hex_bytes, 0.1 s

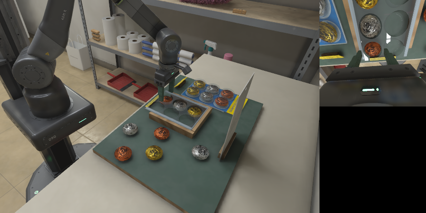R 40 507 698, 1 100 0, -56 0 -83, 66. Base. Camera 573, 2 64 77, 100 -3 0

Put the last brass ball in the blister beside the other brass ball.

82084B78F8008008005EF800800800
